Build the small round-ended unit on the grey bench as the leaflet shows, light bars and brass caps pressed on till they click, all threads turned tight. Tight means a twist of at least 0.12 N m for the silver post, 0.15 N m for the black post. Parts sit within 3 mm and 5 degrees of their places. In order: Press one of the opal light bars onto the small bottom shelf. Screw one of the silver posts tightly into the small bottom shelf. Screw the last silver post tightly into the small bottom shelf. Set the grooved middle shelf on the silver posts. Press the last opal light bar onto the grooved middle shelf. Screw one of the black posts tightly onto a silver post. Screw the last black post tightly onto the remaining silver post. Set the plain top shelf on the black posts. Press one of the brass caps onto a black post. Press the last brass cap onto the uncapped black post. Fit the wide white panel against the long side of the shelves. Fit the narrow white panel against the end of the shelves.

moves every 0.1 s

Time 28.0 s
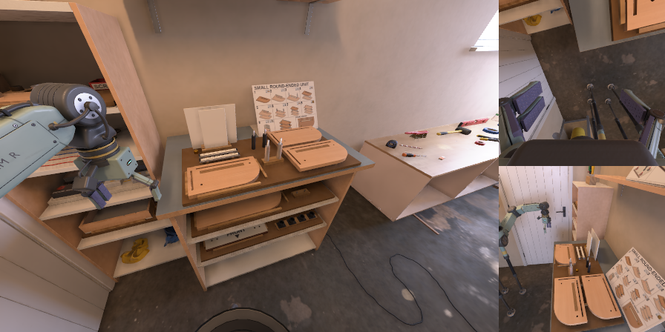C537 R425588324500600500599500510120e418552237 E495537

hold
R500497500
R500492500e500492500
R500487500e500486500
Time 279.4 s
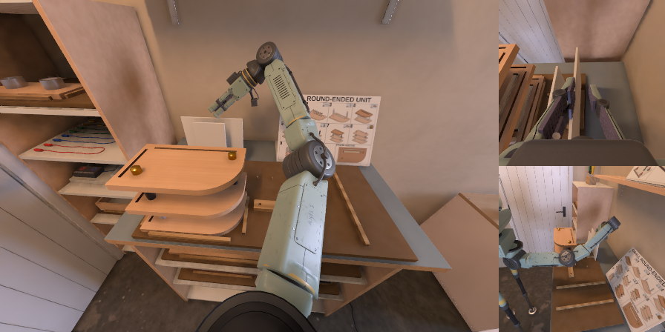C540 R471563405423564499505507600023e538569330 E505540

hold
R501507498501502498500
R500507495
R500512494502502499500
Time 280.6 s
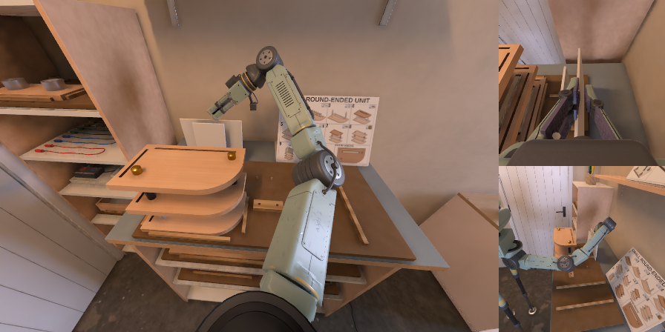C540 R470563401422563503507504600004e544574329 E505540

hold
hold
hold
hold
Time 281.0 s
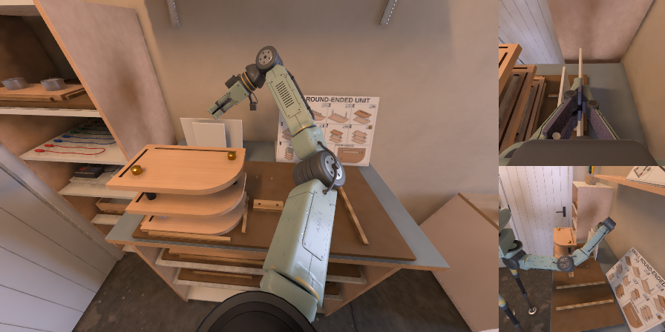C540 R470563401422563504507503600000e544574329 E505540

R496531507499501497500
Re505511498
hold
hold
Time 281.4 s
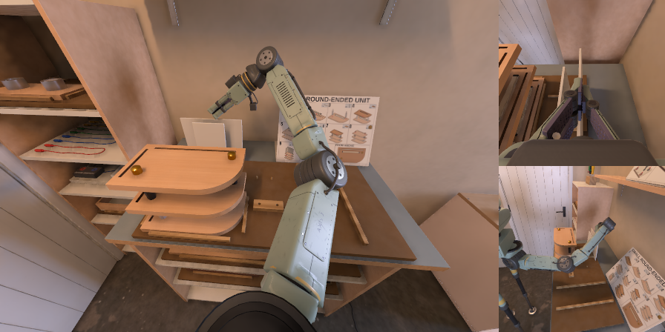C540 R470563401422562504507502600000e545574328 E505540

R496527507498501496523
R495522507
R495517507
R496513506499500497500
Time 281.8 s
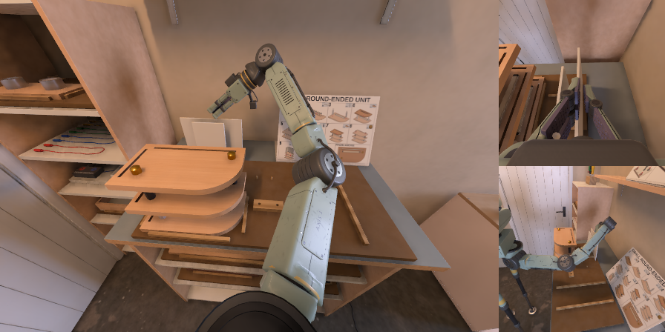C540 R470563401423564504508504600006e544573328 E505540

R498513508499497497500
R499513510499495497500
R501514510499496497500
R502515508499497497500
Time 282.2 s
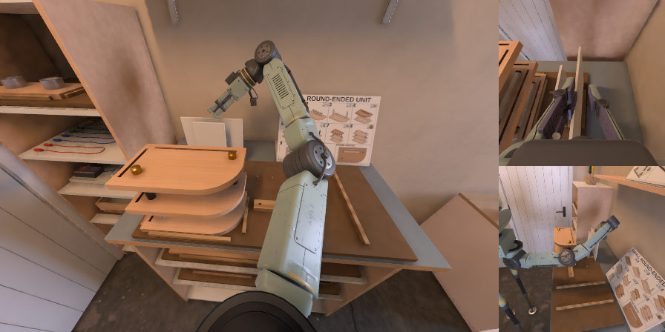C540 R470563403425566497501506600022e538569330 E505540

hold
R503514505
R503514505
hold
hold
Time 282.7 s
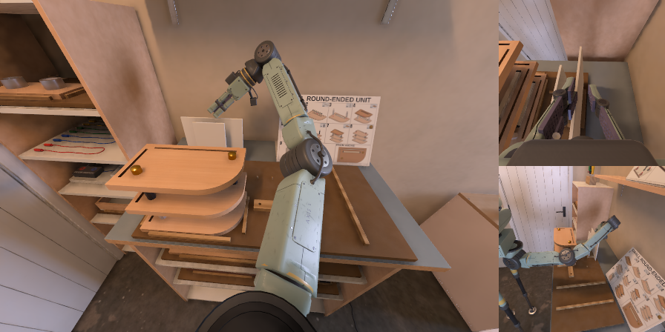C540 R470563404425566496500506600022e536568331 E505540

R503511504
R503507504
R503501503
R503495501
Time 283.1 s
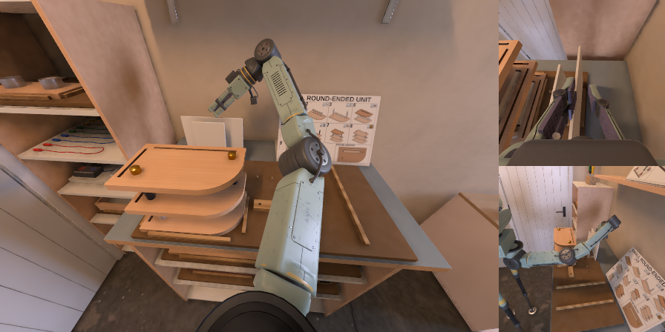C540 R471562404426567496501507600023e535567330 E505540

R504492498502502500500
R505490493503505501500
R506493493503505501500e523504491
R505496495502504501500
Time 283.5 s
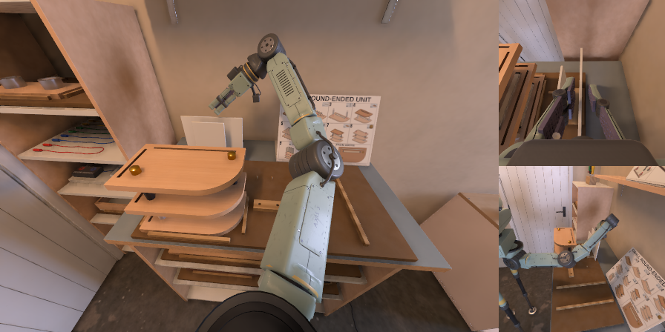C540 R472559402425566502506503600023e541567328 E505540

hold
R501500499
hold
hold
R498504500
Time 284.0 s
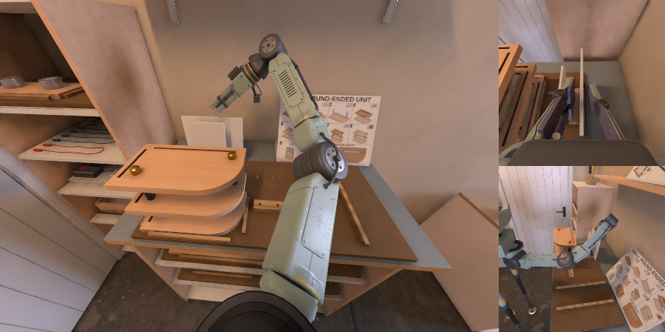C540 R473559401425566504508503600023e543568327 E505540

R496507501499500501500
R494510501
R493512500499499501500
R494513499
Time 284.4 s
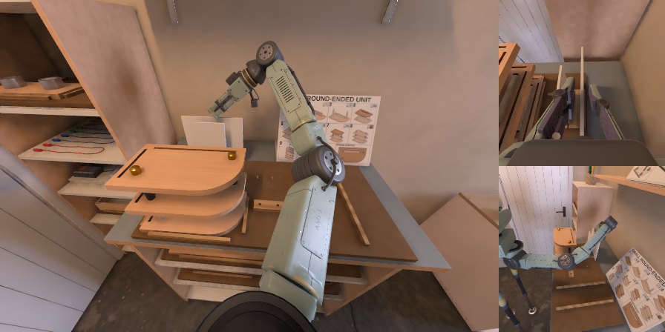C540 R470563402424565503507504600023e543571328 E505540

R495514498500500501500
R496514498
R497512499501500500500
R498508500
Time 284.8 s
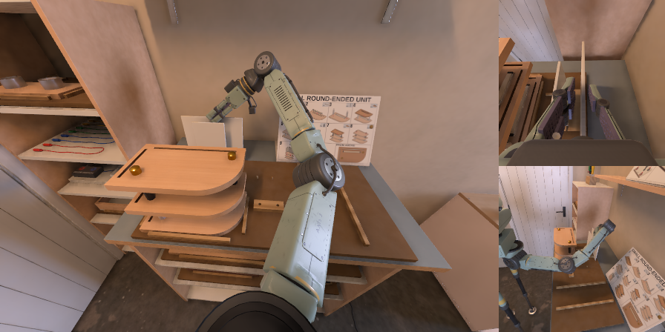C540 R469568401423564503507503600023e545576327 E505540

R499504499
hold
hold
R500500500500500500477
hold
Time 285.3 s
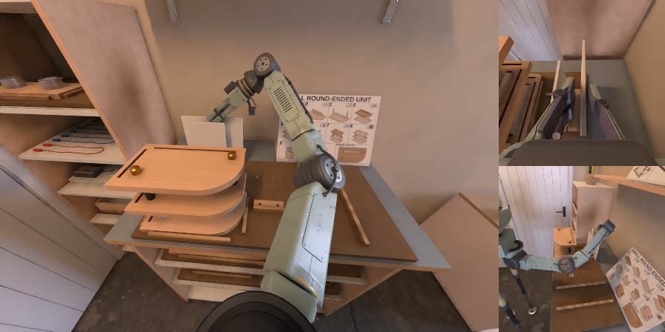C540 R469569401423564503507503600023e545577327 E505540

hold
hold
hold
hold
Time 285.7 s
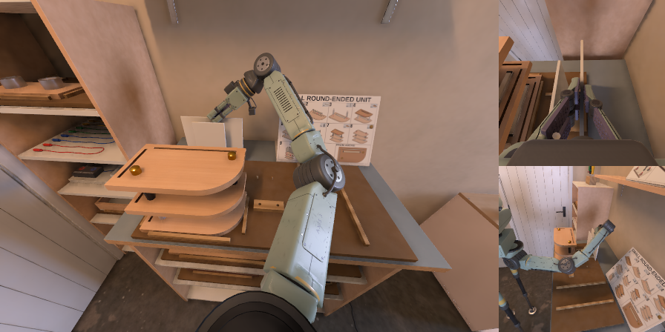C540 R469569401423564503507503600006e545577327 E505540

hold
hold
hold
hold
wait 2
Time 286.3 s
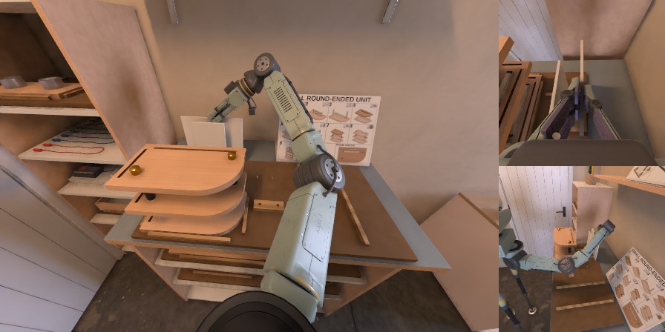C540 R469569401423564503507504600006e545577327 E505540

R500495501
R500488501e497489500
R500481500e495484501
R501478500e494483501
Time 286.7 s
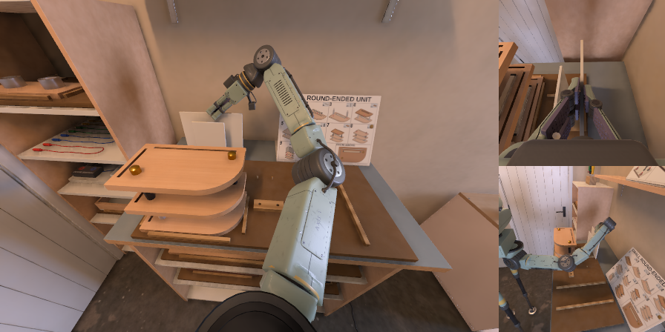C540 R469563401424565503507504600006e544573328 E505540

R505480500
R511482499
R524488497
R536493496501500500500
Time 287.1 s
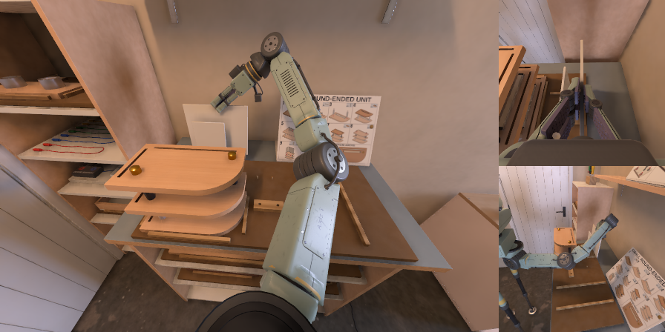C540 R476557400424565504507503600006e544568327 E505540

R547496495e521500487
R553496493501500500500e523498486
R555495493e520496486
R555495493501500500500e517495488
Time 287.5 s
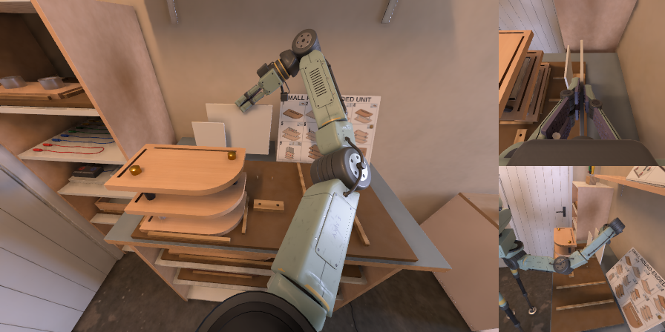C540 R499555398424564505507502600006e553567321 E505540

R554495492e515494488
R550492490501500500500e513492488
R537481484e511488488
R521470477e509485488
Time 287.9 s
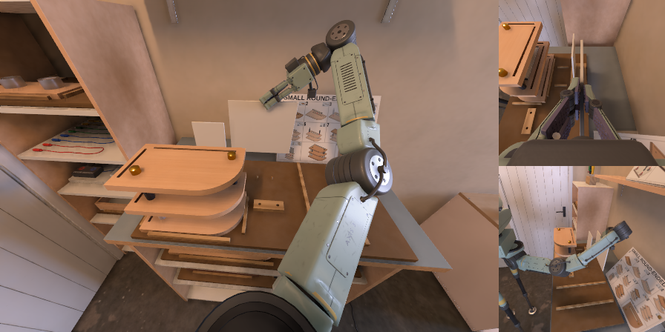C540 R517550392424564505508501600006e559564316 E505540

R507461470e508485487
R499458467e507483487
R494456467e505480487
R494456467e502479488
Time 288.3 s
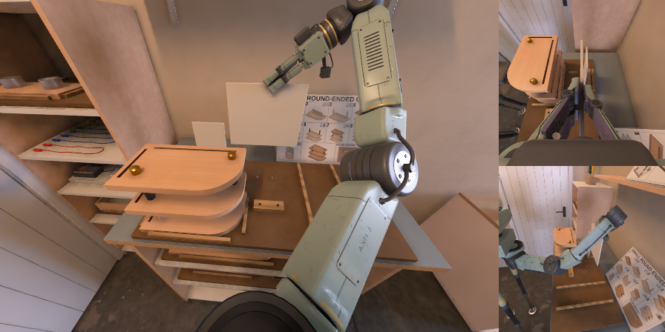C540 R517532378424565506508500600006e562556311 E505540

R493455466e500477488
R491457466e499478488
R479465467e500484490
R465473470e501491493
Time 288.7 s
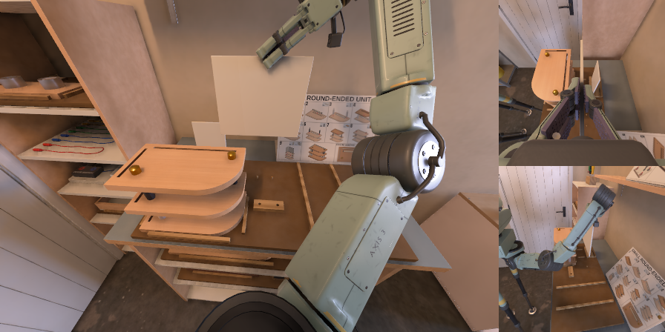C540 R510515364424565506508500600006e562547306 E505540

R452486475e500498499
R444495479e499503502
R440500480e496502505
R441500482e493499506
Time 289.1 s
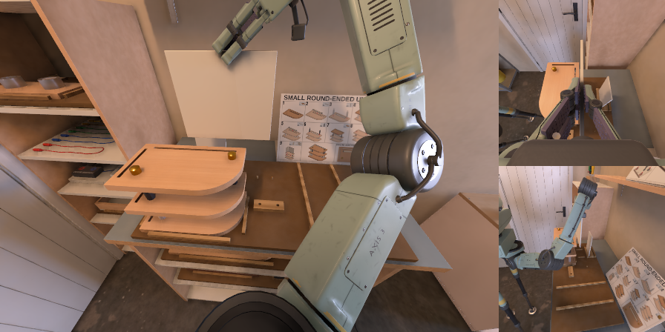C540 R490513355424565506508500600006e562547306 E505540

R448501484e491498507
R458503488e492499506
R468505492e494500505
R478506496e496502505
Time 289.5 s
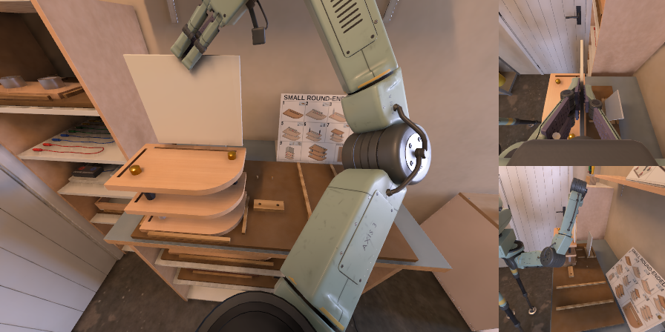C540 R471514349424565505507500600006e558546308 E505540

R486506498e498503504
R491504499501499501500e499502502
R495502500
R499500500500500500500
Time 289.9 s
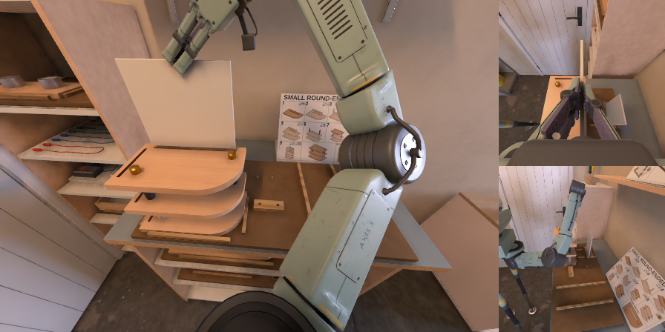C540 R466516349423564505507500600006e558547309 E505540

hold
hold
hold
R500501500
R500502500
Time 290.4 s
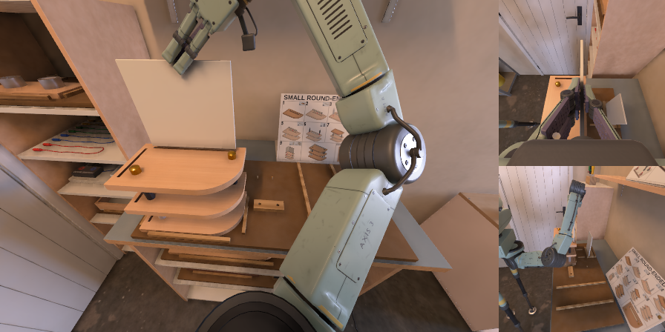C540 R466516349424564505507500600006e558546309 E505540

R500503500
R500503500
R500503500
R500504500
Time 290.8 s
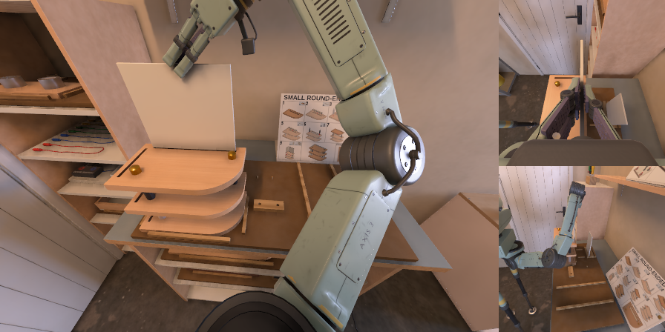C540 R466518349424564505507500600006e558548309 E505540

R500504500
R501503499
R501502499
R500501500
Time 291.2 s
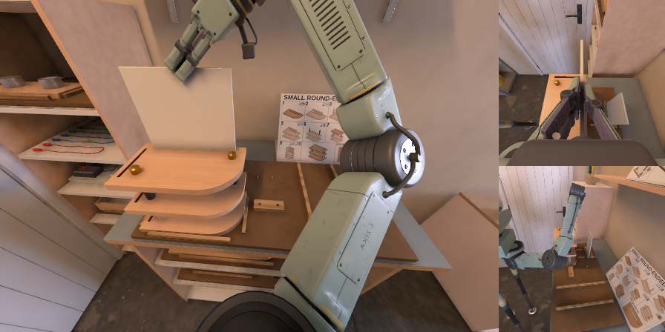C540 R466520349424564505507500600006e559549309 E505540

R500501500
R500500500
hold
hold
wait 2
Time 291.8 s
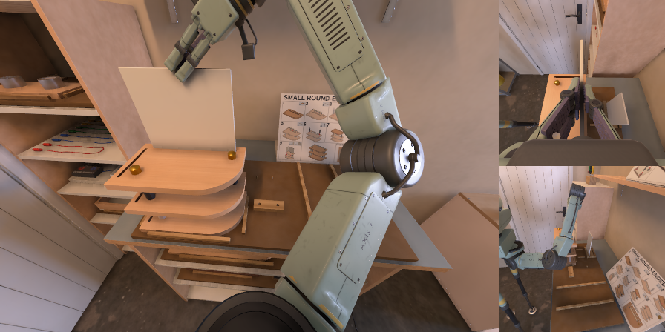C540 R466520349424564505507500600006e559549310 E505540

R500507500
R500516499500501500500
R501524500e512516498
R501528500e513518497
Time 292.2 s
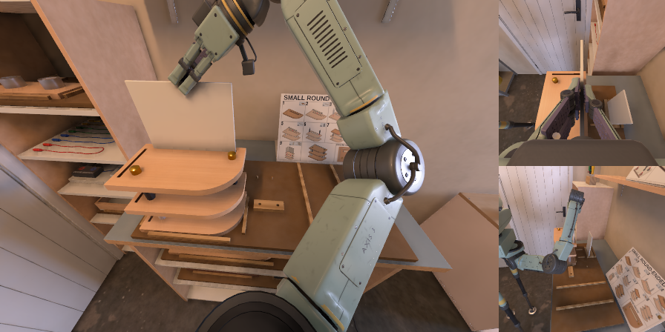C540 R466528349424564506508500600006e562554309 E505540

R500531499e512521498
R500531499e510522499
R500524500e508516498
R501518500
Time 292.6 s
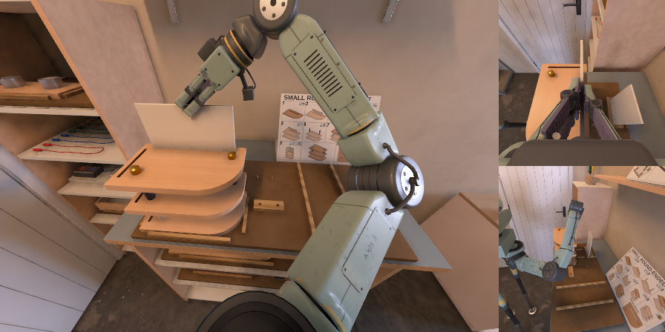C540 R466540349424564506508500600006e567562308 E505540

R501511500
R500506499
R500504499
R500503500
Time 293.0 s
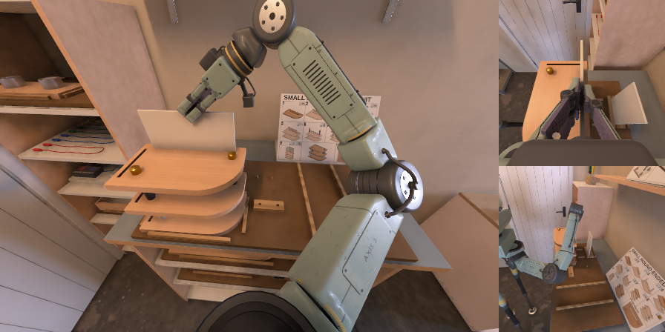C540 R466542348424565506508500600006e568565308 E505540

hold
hold
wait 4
R501498499
hold
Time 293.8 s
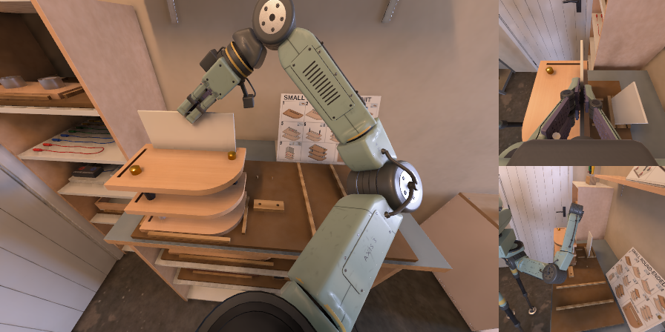C540 R466543348424565506508500600006e568565308 E505540

R500499500
hold
R500500500500500499500
R500504500500500495500
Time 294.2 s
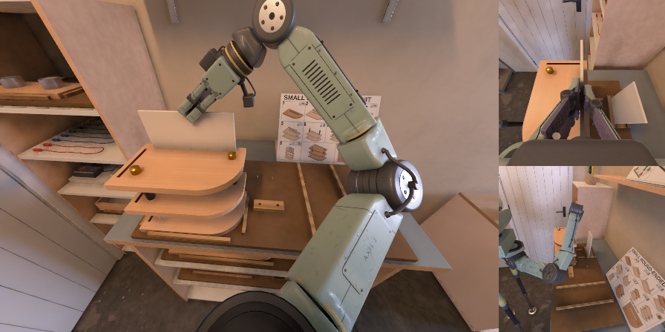C540 R466543348425565506508500600006e568565308 E505540

R499510500499500490500
R499515500498500484500
R499517500498500480500e486469501
R500517500498501479500
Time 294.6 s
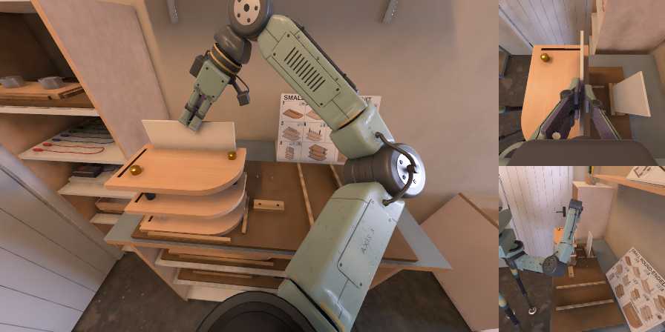C540 R466549349441581504508500600006e564557309 E505540

R500516500498501479500
R499515500498500478500
R499515500498500478500e475471503
R499514500499500478500e474472502
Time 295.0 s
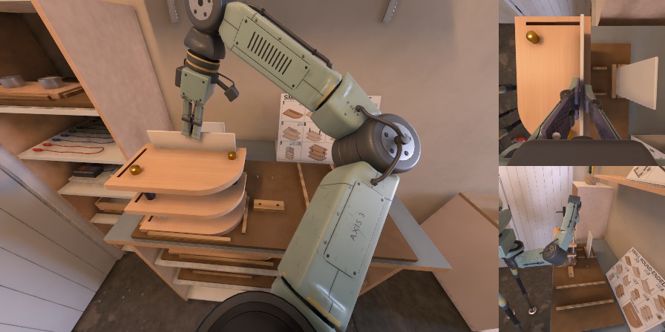C540 R465555349465594502508501600006e555545311 E505540

R499512500499500480500e474475503
R499511500499500481500
R500510500499500485500
R501507499499500491500
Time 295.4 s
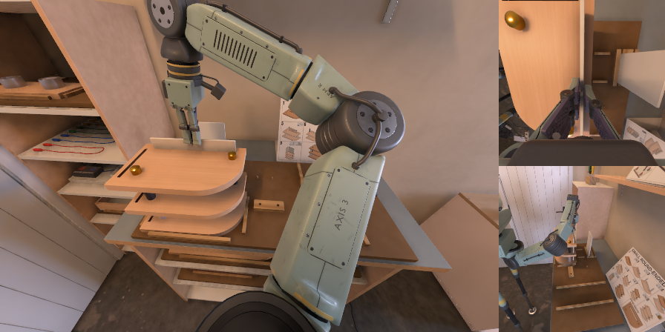C540 R464561349491600500508500600006e545537312 E505540

R501504500
R501502500500500498500
hold
hold
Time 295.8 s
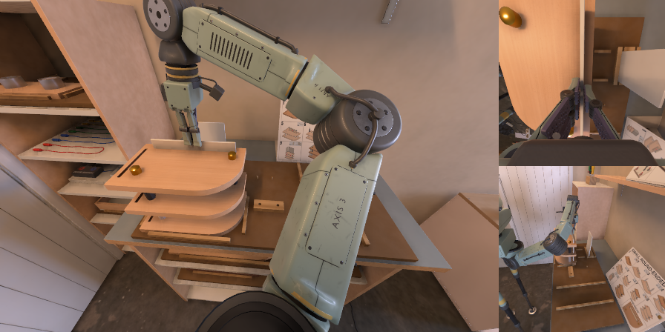C540 R464562349492600500508500600006e544537313 E505540

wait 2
R501501500500500500500
R501502500
R500503500
R500504500
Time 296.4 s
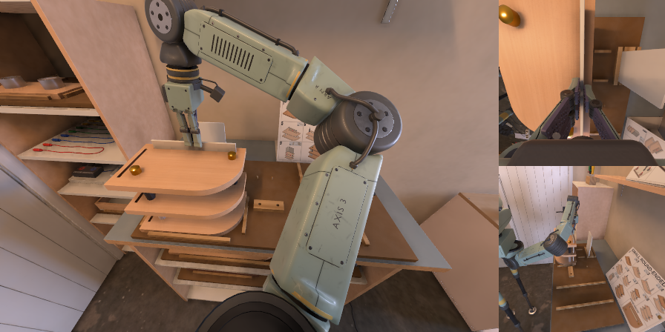C540 R464563349492600500508500600006e544537313 E505540

R500505500
R500504500
R500504499
R501504499
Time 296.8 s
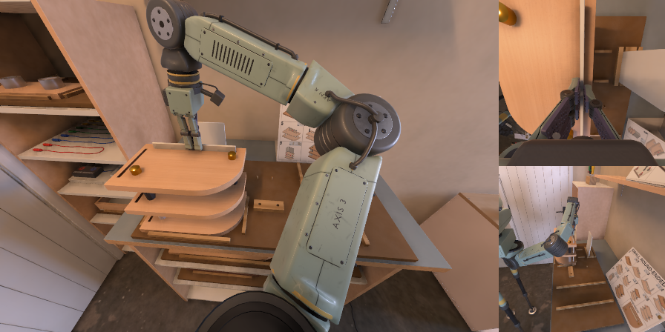C540 R464565349492600500508500600006e545538313 E505540

R501504500
R500503500
R500502500
R500502500
R500500500500500500500
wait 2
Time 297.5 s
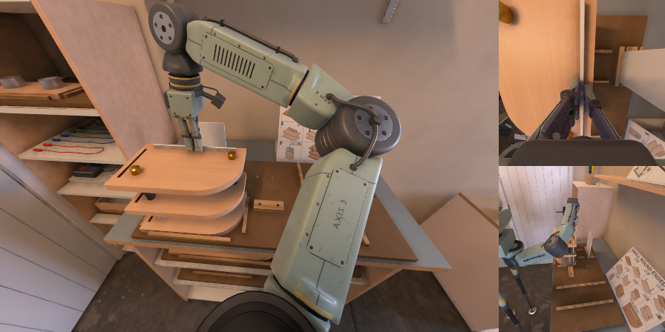C540 R464566349492600500508500600006e545539314 E505540

hold
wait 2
R500500500500500500517
hold
hold
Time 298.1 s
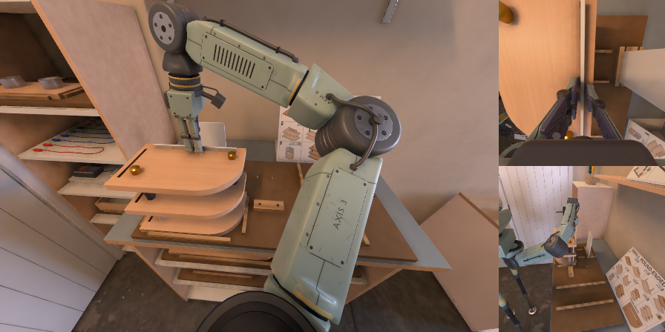C540 R464566349492600500508500600018e545539314 E505540

hold
hold
hold
R500495500500500502500
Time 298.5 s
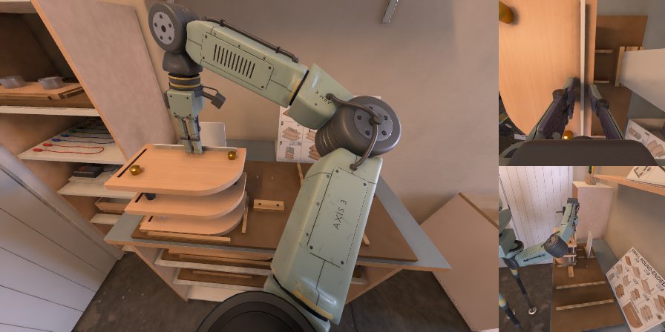C540 R464566349492600500508500600023e545539314 E505540

R500488500501500504500
R499483500501500507500
R499482502501500509500
R501485509500500509500
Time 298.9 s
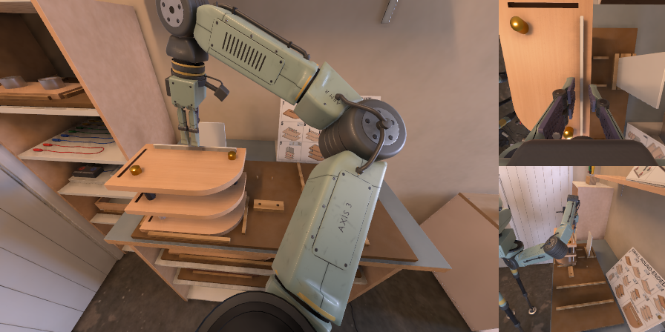C540 R464559349481598502508500600023e547540313 E505540

R503489516500500510500
R504493526501500512500e508513503
R505495535502500514500e508517505
R507495543501500518500e508524508
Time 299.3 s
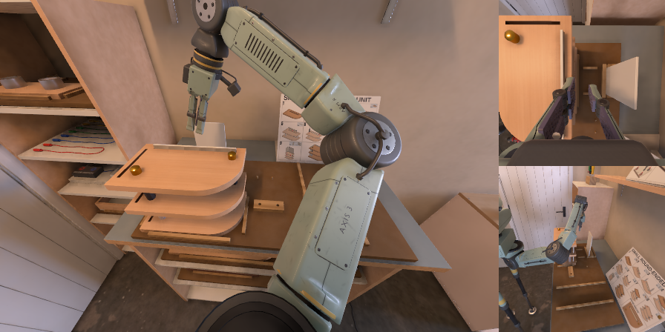C540 R466556362463593503507500600023e550546315 E505540

R508497547501501521500e508530510
R509501544501501520500e507532510
R508504537501500518500e505531509
R507506534500500518500e505531507
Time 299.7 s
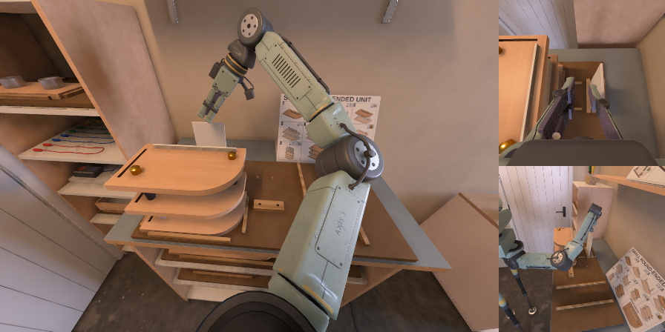C540 R469556378440580503508502600023e553558319 E505540

R508508533499501518500
R506507526499501515500
R504505517500500510500
R502502509501500505500
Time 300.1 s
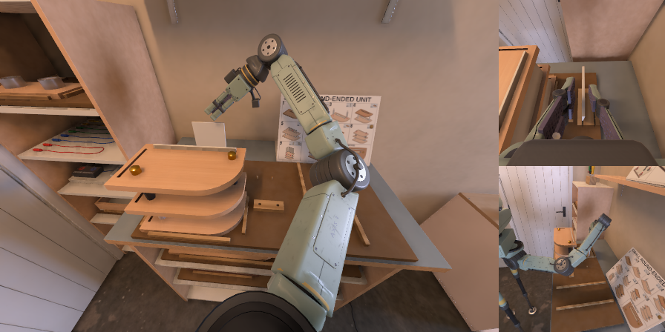C540 R472559389424565502507505600023e553569322 E505540

hold
hold
hold
R498503500
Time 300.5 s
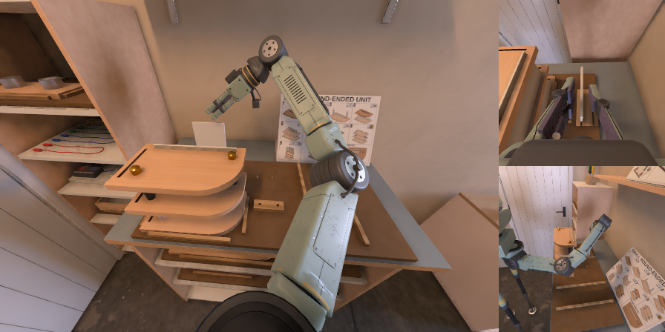C540 R472559390424564502507505600023e553570322 E505540

R497506499
R495510499
R495512499
R495513499
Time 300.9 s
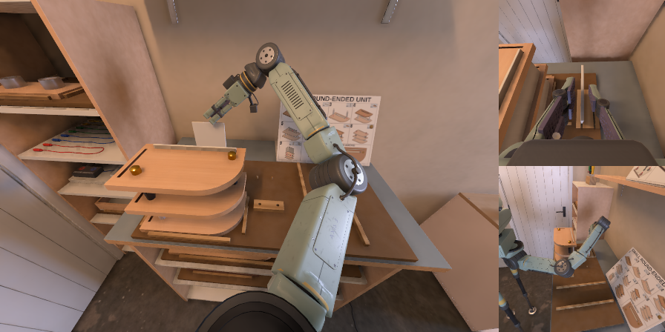C540 R470563389424565502507505600023e553573322 E505540

R496513498501500500500e505507498
R496513498e507507495
R497512498
R498508499
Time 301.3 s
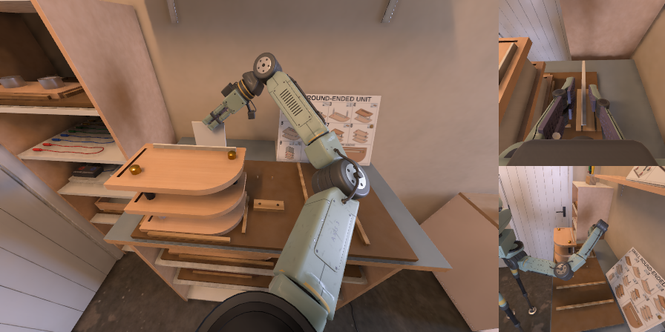C540 R468568389424564503507504600023e555575321 E505540

R499503500
hold
R500500500501500500477
hold
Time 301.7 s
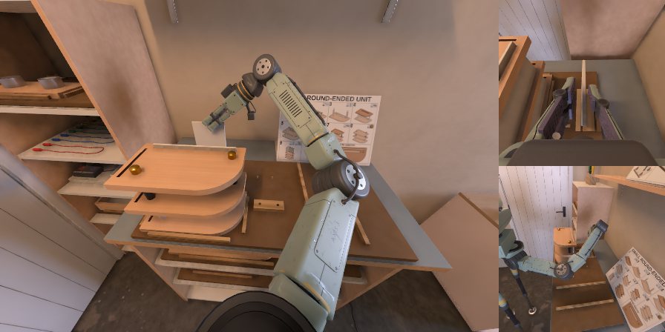C540 R468568389424564504507503600020e556576321 E505540

hold
hold
hold
hold
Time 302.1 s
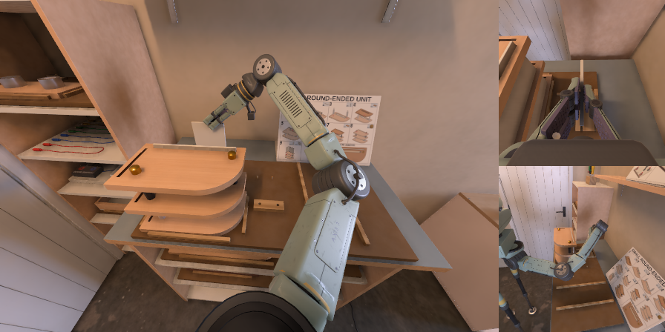C540 R468568389424564504507503600006e556576321 E505540

hold
hold
hold
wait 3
R500494500
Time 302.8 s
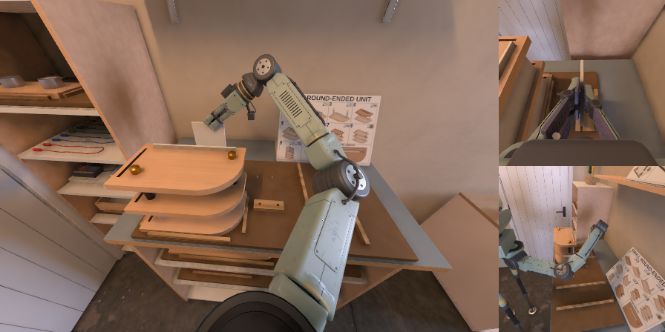C540 R468568389424564504507503600005e556576321 E505540

R500488500
R499482500
R500477500500501500500
R505472499500506500500
